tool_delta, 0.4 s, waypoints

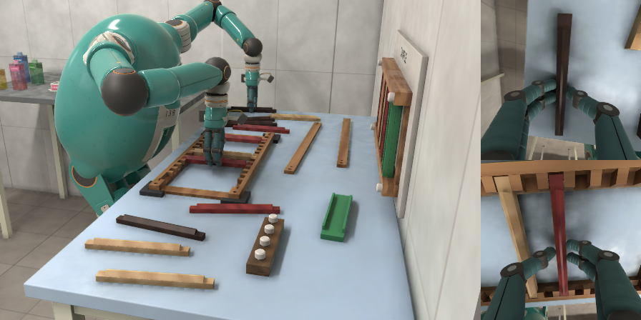R -60 432 1151, 0 100 -3, -24 -3 -97, 15, tips 0 -16 145, 12 16 147, -12 16 146. L 49 442 1755, 0 100 1, -8 1 -100, 11, tips 0 15 145, 12 -14 146, -12 -14 146. Base. Camera 458, 0 35 94, 100 -1 0

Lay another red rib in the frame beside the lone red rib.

R501502479500500500499t500500501i500500500m500500500 L500501478500500500489t500490496i500508497m500507497
